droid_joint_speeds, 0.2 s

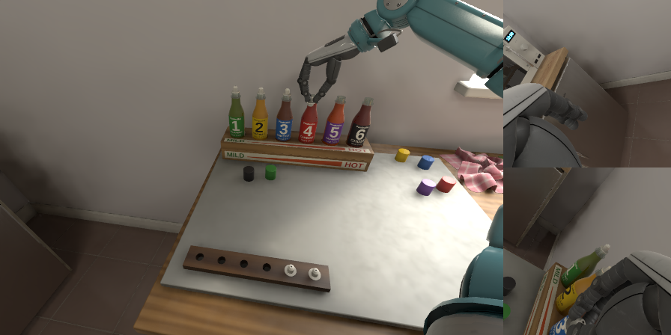R joints -26 102 58 81 117 -70 -27, 538 -478 245, 8 6 -99, 87 48 10, 4, tips 16 37 124, 24 55 126, 7 56 126. L joints 126 84 -58 118 96 -105 34, 402 398 323, 0 0 -100, -100 0 0, 96, tips 15 12 123, 21 -106 124, 4 -106 125. Torso joints 183. Base. Head -36 39. Camera 193 -50 447, 63 -45 -63, -58 -81 0

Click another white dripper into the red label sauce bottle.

[-0.10, 0.40, -0.08, -0.79, -0.03, 0.09, 0.13, 1.00, 0.000, 0.000, 0.000, 0.000, 0.000, 0.000, 0.000, 0.000, 0.000, 0.00, 0.00, 0.00, 0.00, 0.00, 0.00, 0.00, 0.00, 0.000, 0.000, 0.000, 0.000, 0.000, 0.000, 0.000, 0.000, 0.000, 0.000, 0.000, 0.000, 0.00, 0.00, 0.00]
